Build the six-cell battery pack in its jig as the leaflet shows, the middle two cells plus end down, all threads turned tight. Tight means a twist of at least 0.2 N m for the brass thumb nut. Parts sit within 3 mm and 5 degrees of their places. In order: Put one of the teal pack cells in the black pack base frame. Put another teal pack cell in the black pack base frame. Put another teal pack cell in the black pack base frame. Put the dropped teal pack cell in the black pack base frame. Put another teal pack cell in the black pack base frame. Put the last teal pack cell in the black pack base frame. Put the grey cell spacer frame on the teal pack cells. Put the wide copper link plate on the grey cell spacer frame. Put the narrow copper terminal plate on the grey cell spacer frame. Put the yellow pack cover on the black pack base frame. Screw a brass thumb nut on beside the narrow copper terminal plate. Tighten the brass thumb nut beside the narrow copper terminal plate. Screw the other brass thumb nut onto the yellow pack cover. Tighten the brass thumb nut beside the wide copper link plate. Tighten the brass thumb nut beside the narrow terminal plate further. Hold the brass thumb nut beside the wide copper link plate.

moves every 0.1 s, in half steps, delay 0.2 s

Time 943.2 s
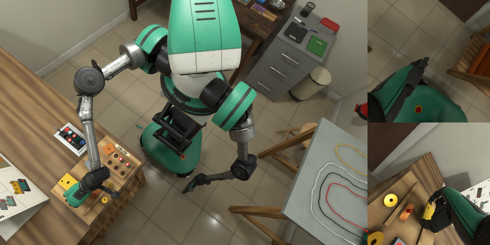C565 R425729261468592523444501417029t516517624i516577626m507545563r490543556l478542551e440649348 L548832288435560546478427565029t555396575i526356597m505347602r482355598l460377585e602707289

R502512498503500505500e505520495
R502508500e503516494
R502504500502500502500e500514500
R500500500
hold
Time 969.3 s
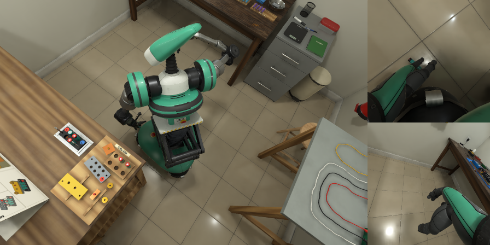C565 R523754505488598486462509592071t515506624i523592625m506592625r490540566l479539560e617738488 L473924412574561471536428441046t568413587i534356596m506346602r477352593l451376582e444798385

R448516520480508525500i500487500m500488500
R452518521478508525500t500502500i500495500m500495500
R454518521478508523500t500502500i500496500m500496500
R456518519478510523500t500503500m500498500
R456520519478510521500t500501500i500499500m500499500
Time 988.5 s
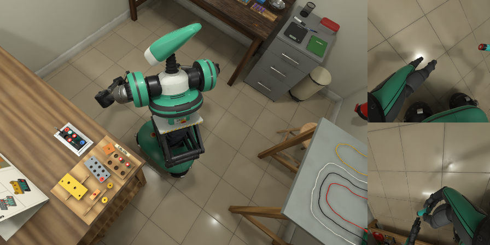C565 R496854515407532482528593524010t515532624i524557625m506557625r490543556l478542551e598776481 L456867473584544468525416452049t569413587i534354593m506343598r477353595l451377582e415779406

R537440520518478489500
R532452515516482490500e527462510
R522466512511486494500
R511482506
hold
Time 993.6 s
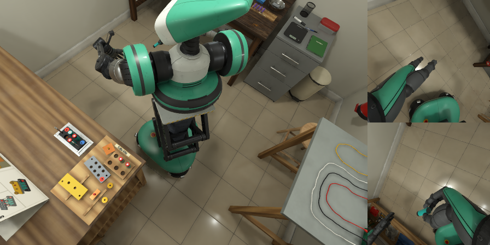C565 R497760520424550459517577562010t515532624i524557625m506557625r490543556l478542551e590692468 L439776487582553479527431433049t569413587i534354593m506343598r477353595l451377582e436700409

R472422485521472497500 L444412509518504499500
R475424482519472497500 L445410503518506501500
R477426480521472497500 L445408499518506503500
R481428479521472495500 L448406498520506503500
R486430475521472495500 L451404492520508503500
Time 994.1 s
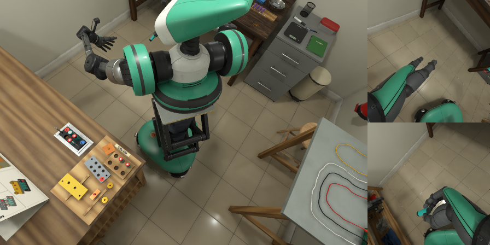C565 R490740516437560451501564577010t515532624i524557625m506557625r490543556l478542551e591684472 L424753489581556484524443421049t569413587i534354593m506343598r477353595l451377582e427695404

R488432474521472495500 L453402488520510503500e466468474
R490434472521474493500 L458400485519510505500
R493436470523474494500 L460402482517510507500
R495438469523474494500 L463402476517510507500
R499442469522474491500 L468402473517512507500
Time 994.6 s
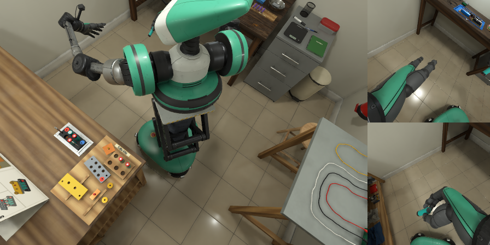C565 R487723510452573450483548586010t515532624i524557625m506557625r490543556l478542551e592676475 L412728487577563488520459411049t569413587i534354593m506343598r477353595l451377582e418688396

R499444467522476491500 L473404469517512509500
R503446466524476492500 L475404466517512511500
R505448466524476492500 L478404460517514511500
R507450467524476490500 L483402457517514511500
R510454465524476490500 L487404453514514512500
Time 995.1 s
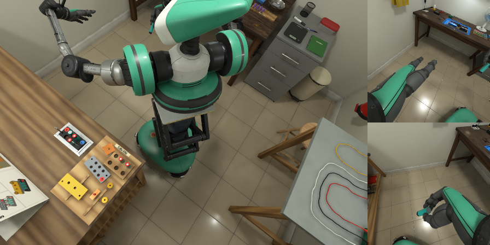C565 R488708501470586460464529589010t515532624i524557625m506557625r490543556l478542551e595667477 L403701478569572491512477404049t569413587i534354593m506343598r477353595l451377582e410680387

R512456465524476488500 L490406448514516514500
R514458466524478488500 L495406442514518516500e482464461
R516460466526478488500 L500408439513518518500
R518462466526478490500 L506412436511516518500
R520464465524480488500 L510416435511518518500
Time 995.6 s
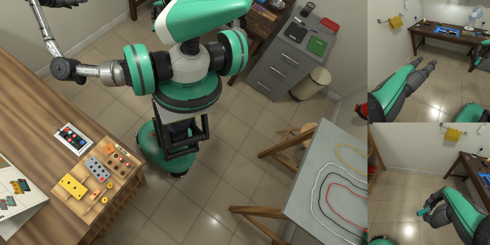C565 R491698494484595474450515585010t515532624i524557625m506557625r490543556l478542551e596661477 L401679466558581492502489401049t569413587i534354593m506343598r477353595l451377582e407674379

R521466467524480488500i498489496 L515420432509518520500
R521468467524480488500 L520424428507520521500
R518474475522484489500 L524430423504520523500
R515482482515490492500 L529434420504520525500
R508492491507494495500 L534440416502520527500e502456439
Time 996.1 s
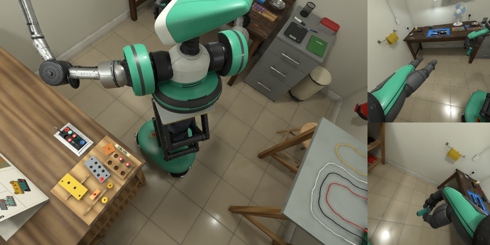C565 R497689486497600495436501577009t515532624i524556625m506557625r490543556l478542551e599655477 L404658448540591491486496401049t569413587i534354593m506343598r477353595l451377582e404665368

R503496496 L535446419502520527500e507442432
L531458432499516520500e518416412
L524472451498512514500e525418419
L514486474499506508500e517452454
Le506488487
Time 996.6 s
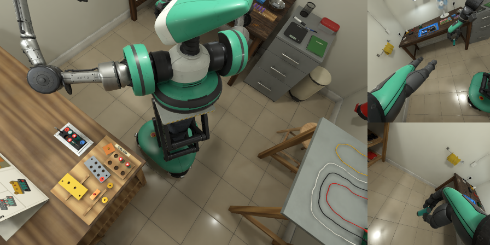C565 R499687485500600500433500574009t515532624i524556625m506557625r490543556l478542551e600652477 L412645428517598487472492404049t569413587i534354593m506343598r477353595l451377582e406651350

hold
hold
hold
hold
hold
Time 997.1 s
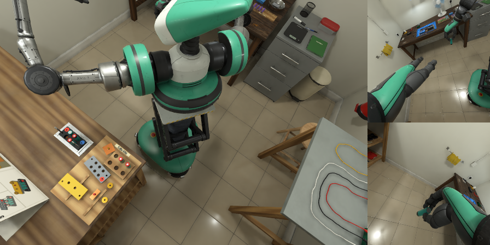C565 R499688485500600500433500574009t515532624i524556625m506557625r490543556l478542551e600653477 L412644427515598487470492405049t569413587i534354593m506343598r477353595l451377582e408645345

R500498498 L500498498
R500498498
hold
hold
hold
B500500504
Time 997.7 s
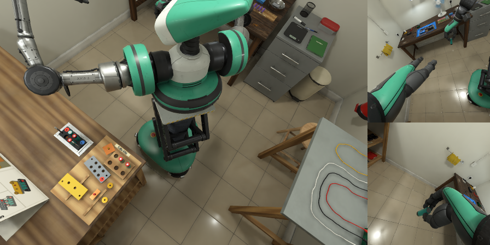C565 R499687484500600500433500574009t515532624i524556625m506557625r490543556l478542551e600652477 L413644426515598487470492405049t569413587i534354593m506343598r477353595l451377582e408644345

B500499513
L500500500 B501497523
B502496532
Ri497488495 B502495540
B502494549
B502492557
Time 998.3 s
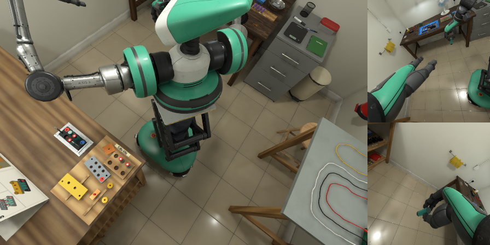C565 R493687483500600500429500570009t515532624i524556625m506557625r490543556l478542550e594652481 L411644420515598488476492403049t569413587i534354593m506343598r477353595l451377582e411644338

B503492564
B503491570
B504491575
B504490579
B504490582
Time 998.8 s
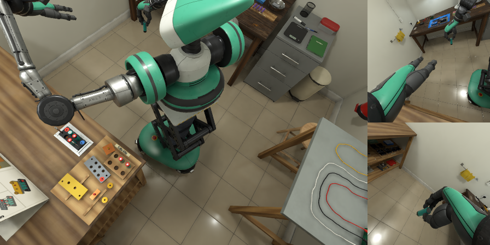C565 R475687475500600500415500553009t515532624i524556625m506557625r490543556l478542551e574652495 L408644396518598491497492400049t569413587i534354593m506343598r477353595l451377582e425644316

B504489584
B504489585
B504489585
B504490583
B504490580
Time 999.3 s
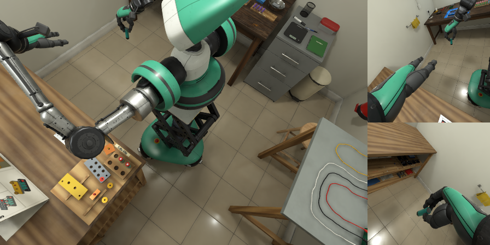C565 R453687458500600500403500526009t515532624i524556625m506557625r490543556l478542551e542652506 L412644363520598497527492404049t569413587i534354593m506343598r477353595l451377582e452644291

B504490577
B504491572
B503492567
B503493560
B502493553
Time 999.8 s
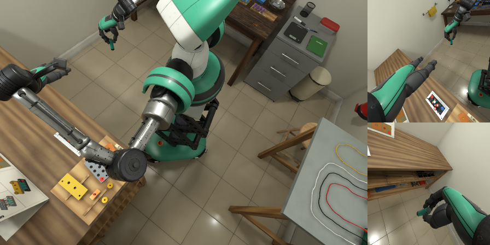C565 R437687436500600500400500498009t515532624i524556625m506557625r490543556l478542551e509652508 L425644333520598503553492415049t569413587i534354593m506343598r477353595l451377582e484644276

B502494544
B501495536
B501497527
B501498517
B501499508
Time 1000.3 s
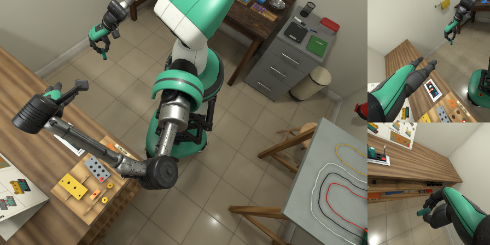C565 R431687420500600500402500480009t515532624i524556625m506557625r490543556l478542551e488652504 L437644317519598506567492426049t569413587i534354593m506343598r477353595l451377582e506644271

B501500506
B502501512
B504501521
B505502531
B506503540
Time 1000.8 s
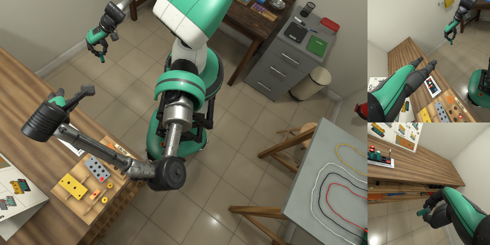C565 R429687416500600500403500475009t514532624i524556625m506557625r490543556l478542551e483652501 L441644313519598507571492430049t569413587i534354593m506343598r477353595l451377582e511644270

B508504549
B510505557
B511505564
B511506570
B512506576
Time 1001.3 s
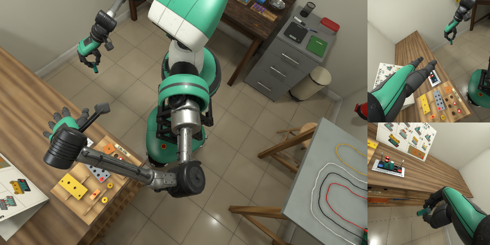C565 R423687394500600500409500458009t514532624i524556625m506557625r490543556l478542551e458652486 L453644295517598510582492443049t569413587i534354593m506343598r477353595l451377582e532644266

B513507580
B513506583
B513507584
B514507585
B514507584
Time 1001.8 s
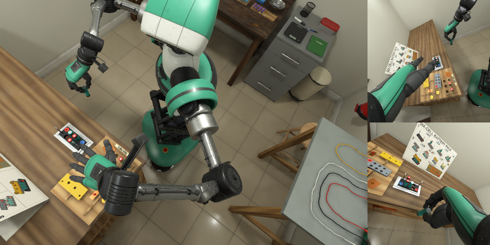C565 R421687359500600500425500434009t514532624i524556625m506557625r490543556l478542551e428652456 L478644271514598515595492469049t569413587i534354593m506343598r477353595l451377582e563644266

B513506582
B513506579
B513506575
B511506570
B510505563
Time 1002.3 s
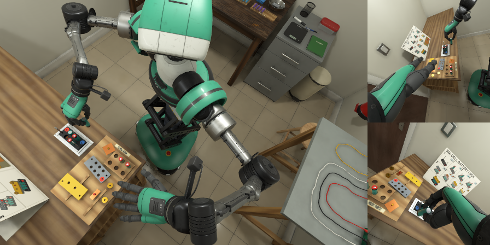C565 R430687323500600500447500415009t514532624i524556625m506557625r490543556l478542551e408652418 L510644256509598518600492498049t569413587i534354593m506343598r477353595l451377582e592644276

B509504556
Rt503515495m500494497 B508504548
B507503540
B505502530
B503501521
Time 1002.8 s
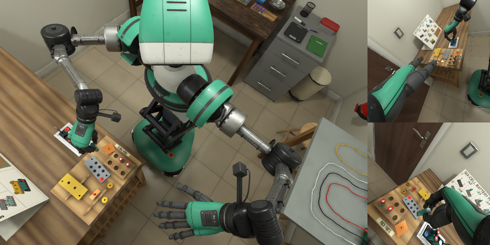C565 R442687301500600500465500406009t515532624i524556625m506557625r490543556l478542551e403652395 L533644251505598519598492517049t569413587i534354593m506343598r477353595l451377582e608644285

B502501511
hold
hold
R500502500
R502514500
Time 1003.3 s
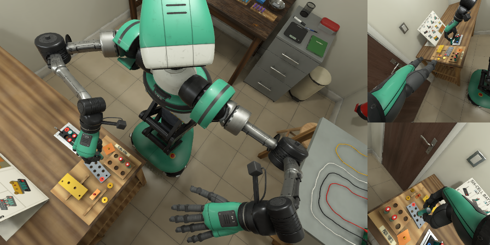C565 R447687294500600500471500404009t515532624i524556625m506557625r490543556l478542551e401652385 L541644251504598519597492524049t569413587i534354593m506343598r477353595l451377582e613644289

R504532501502500498500
R508558501504500499500
R508578501504500499500
R508586501504500499500
R504584501
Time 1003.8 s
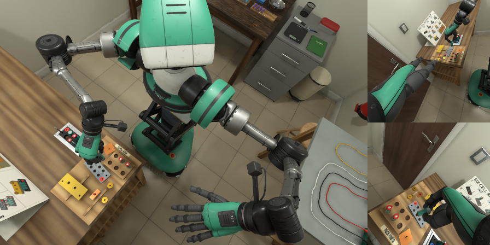C565 R448696295501600502471502404009t515532624i524556625m506557625r490543556l478542550e401657384 L541644251504598519597492524049t569413587i534354593m506343598r477353595l451377582e613644289

R502566500
R500546500
R500522500500500500500
hold
R500500500
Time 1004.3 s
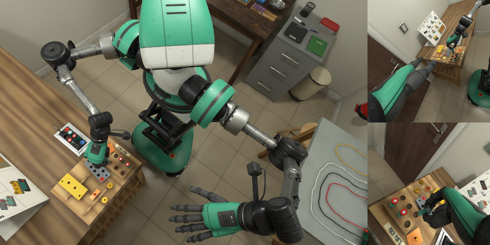C565 R448713295501600503471504404009t515532624i524556625m506557625r490543556l478542551e402663384 L541644251504598519597492524049t569413587i534354593m506343598r477353595l451377582e613644289

hold
hold
R502504500
R504508503
R504512503
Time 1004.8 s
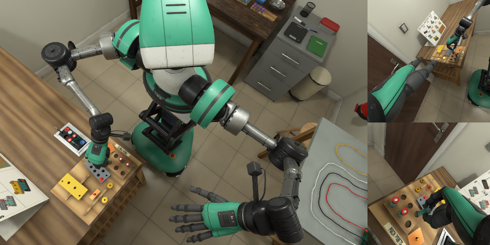C565 R449714295501600504471504404009t515532624i524556625m506557625r490543556l478542550e402664384 L541644251504598519597492524049t569413587i534354593m506343598r477353595l451377582e613644289

R500514500
R500516500
R500516500
R500516500
R500514500
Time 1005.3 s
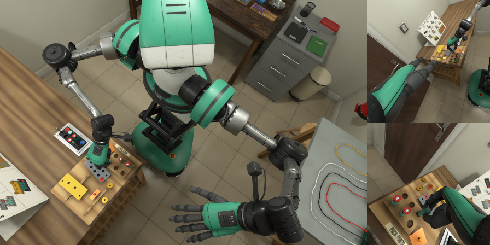C565 R449718295501600504471504404009t515532624i524556625m506557625r490543556l478542550e402665384 L541644251504598519597492524049t569413587i534354593m506343598r477353595l451377582e613644289

R500508500
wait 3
R500500502
Rt502511497i498491497m500496499
Rt501504499i499497499m500499499
Rt500499500i500501500m500501500
Rt500499500i500501500m500501500
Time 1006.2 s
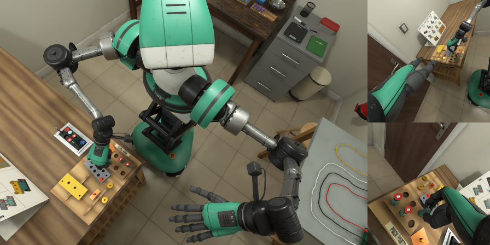C565 R449720295501600504471504404010t515532624i524556626m506557625r490543556l478542550e402667385 L541644251504598519597492524049t569413587i534354593m506343598r477353595l451377582e613644289

Rt500498500i500502500m500502500
Rt500498500i500502500m500503500
Rt500494500i500507500m500508500r500499501l500499501
Ri500509499m500508500r500499502l501497503
Rt500497500r500498506l500499504
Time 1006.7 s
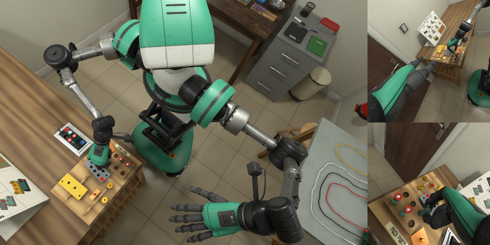C565 R449720295501600504471504404016t515529624i524559626m506560625r490543556l478542551e402667385 L541644251504598519597492524049t569413587i534354593m506343598r477353595l451377582e613644289

Rt501500500i500504500r500499504l500499503
Rr500499503l501500506
Rr500498503l501499504
R502496500r500498503l501500504
R502484500r500499503l500500502
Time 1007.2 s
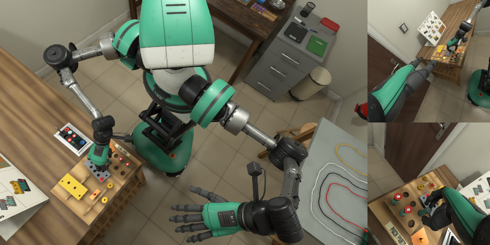C565 R449720295501600504471504404027t515525624i524568625m506567625r490541561l478540555e402667385 L541644251504598519597492524049t569413587i534354593m506343598r477353595l451377582e613644289

R500468500
R500460500
R500460500r500501501
R500476500r500501501
R500490500r500501501
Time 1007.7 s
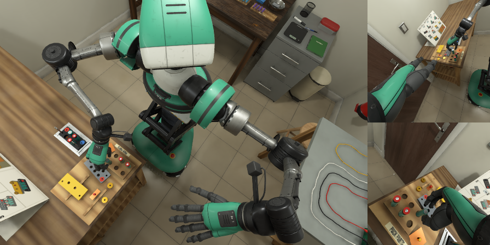C565 R449714295501600503471504404027t515525624i524568625m506567625r490539565l479539559e402663384 L541644251504598519597492524049t569413587i534354593m506343598r477353595l451377582e613644289

hold
hold
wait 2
R498500498
hold
R500500500
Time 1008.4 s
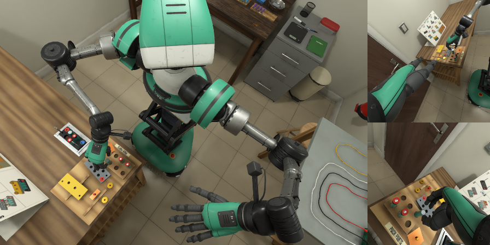C565 R449712295501600504471504404027t515525624i524568625m506567625r490540566l479539560e402663384 L541644251504598519597492524049t569413587i534354593m506343598r477353595l451377582e613644289

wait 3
Rt500496501i499506501m500497498
Rt499485502i497518502m499484486
Rt499472501i494529500m499476467
Rt500468498i495527498m500481456
Rt501476497i494521496m501494468
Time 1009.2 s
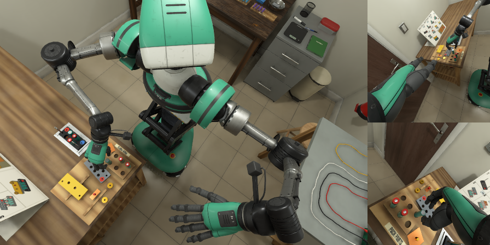C565 R449712295501600504471504404036t515517626i523580627m505557617r490540566l479539560e402663384 L541644251504598519597492524049t569413587i534354593m506343598r477353595l451377582e613644289

R500500500m501499485
Rm501500494
Ri499501500m500499496
hold
hold
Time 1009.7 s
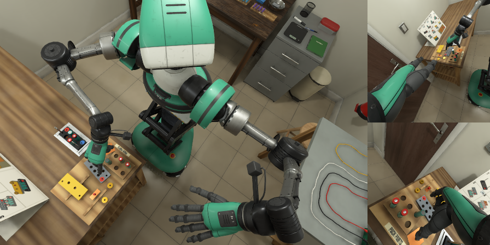C565 R449712295501600504471504404072t515488623i516606624m506544577r490540566l479539560e402663384 L541644251504598519597492524049t569413587i534354593m506343598r477353595l451377582e613644289

R500500500500506500500t500508501i500497501
R500500500500514500500t500514501i500492501
R500500500500522500500t500515501i500488501
R500500502498530502500t500513500i500489500
R500500502500534502500t500513500
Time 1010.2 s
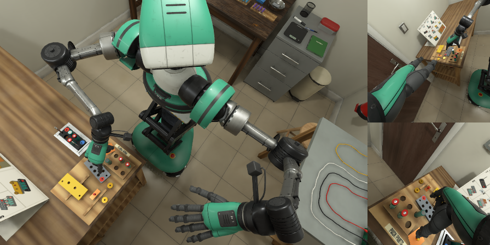C565 R449712295501600504465504406058t516498624i515598626m506543575r490540566l479539560e402663382 L541644251504598519597492524049t569413587i534354593m506343598r477353595l451377582e613644289

R502500502500538502500t500514500i500493499
R500500500500538502500t500514500i500489500
R500502500500538502500t500511500i500488500
R500502502500538502500t500509500i500488500
R502500502500538502500t500507500i500488500
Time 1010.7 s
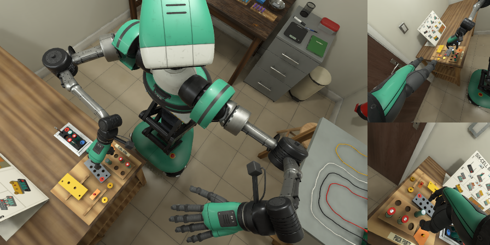C565 R449712295501600502437502422030t515518624i515583625m506543575r490540566l479539560e405664375 L541644251504598519597492524049t569413587i534354593m506343598r477353595l451377582e613644289

R502500500500538502500t500499500i500497500e518496464
R502500500500538500500t501511497i501487497m500500498r500500499l500500498e516480466
R500500502500538502500t500502500i500496500m500501500r500500501l501500500e516470466
R500500502500534502500t500508498i500491498m500500499r500500499e515470470
R500500500500526502500t501516495i502483495m500500497r500501498l500500498e512476478
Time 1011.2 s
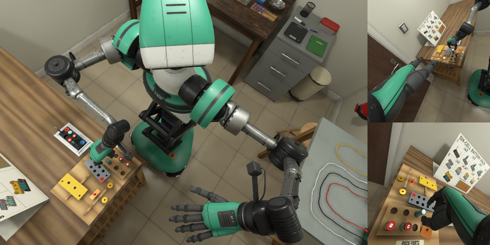C565 R449713295501600501414501449012t516528623i516567624m506543573r490540565l479539559e410662367 L541644251504598519597492524049t569413587i534354593m506343598r477353595l451377582e613644289

R500500500500518500500t499500500i500499500m500500501r499500500l500500501
Rt501507499i501494499m500500499r500500499l500500499
Rt499488504i498512504m500500502r500500502l500500502
Rm500500501
hold
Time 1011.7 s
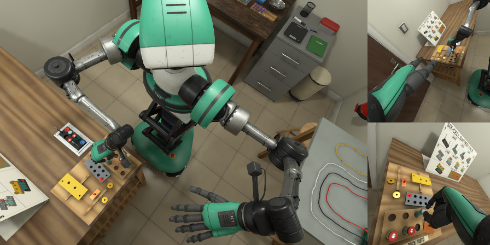C565 R449713295500600501406500465001t516535622i517559623m506543573r490540565l479539559e412659363 L541644251504598519597492524049t569413587i534354593m506343598r477353595l451377582e613644289

R500502500m500500501e500490498
R500514500e503484494
R500526500e505484493
R500528500e505494495
R500524500500500500500
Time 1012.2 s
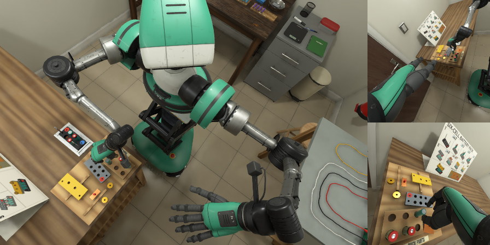C565 R449715295500600501407500464013t515527625i515567626m506543574r490541566l479539560e412656363 L541644251504598519597492524049t569413587i534354593m506343598r477353595l451377582e613645289

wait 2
R500500500
hold
Rt500505500i500496500
Rt500507500i500494500
Ri500494500
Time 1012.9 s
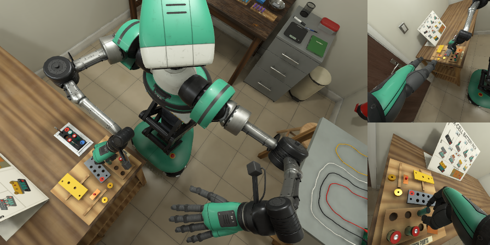C565 R449719295500600501407500464014t515527625i515567626m506543574r490541566l479539560e412657362 L541644251504598519597492524049t569413587i534354593m506343598r477353595l451377582e613644289

Rt500506500i501493500
Rt500502499i500496499
Rt500506498i501493498m500500499r500500499l500500499
Rt501511496i502489496m500500497r500500497l501500497
Rt501512496
